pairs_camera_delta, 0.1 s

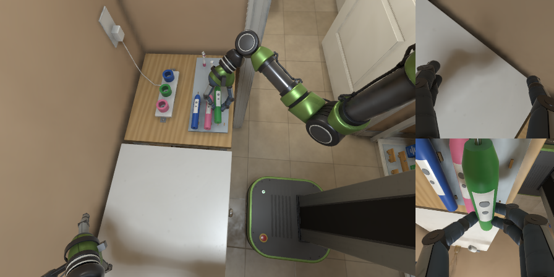R 38 -123 773, -8 77 63, 99 1 12, 18, tips 0 -17 144, 12 20 146, -12 16 146. L -304 283 549, -33 26 91, -41 -91 11, 126, tips 0 75 145, 12 -74 147, -12 -74 147. Base. Camera 761, -7 -35 -93

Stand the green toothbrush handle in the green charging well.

R: position x=-32 y=-19 z=-9 rotation rx=+9.3 ry=-11.8 rz=-6.4 grip=-15 thumb thumb_x=+0 thumb_y=+33 thumb_z=-20 index index_x=+0 index_y=-33 index_z=-16 middle middle_x=+0 middle_y=-28 middle_z=-14 | L: position x=+0 y=+0 z=+0 rotation rx=+0.0 ry=+0.0 rz=+0.0 | base forward=+0 left=+0 turn_left=+0.0
